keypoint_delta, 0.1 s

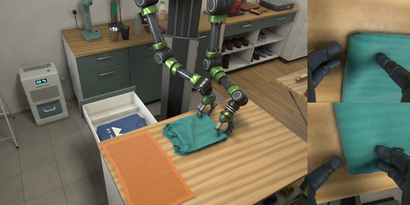R 358 1072 1240, -10 98 -14, -89 -15 -43, 51, tips 0 -35 145, 12 34 146, -12 34 147. L 440 1071 1070, -3 98 -17, -89 -10 -43, 51, tips 0 35 145, 12 -34 147, -12 -34 146. Base. Camera 1901, 1 62 78, 100 -2 0

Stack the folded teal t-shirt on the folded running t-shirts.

R500507500505501503497500499t500500500i500501500m500500500 L500507500496500499505501503t500500500m500499500 B500500500
